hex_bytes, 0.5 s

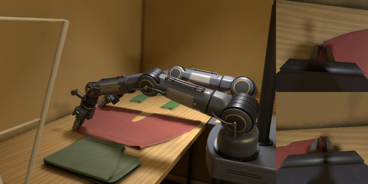R -207 489 1673, -70 64 33, 42 0 91, 25. L -280 489 1295, -42 88 21, 45 0 89, 25. Base. Camera 507, 1 23 97, 100 -3 0

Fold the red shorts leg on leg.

7FE7A97FE800800807F1D7F98657FD80480981CF06800800800
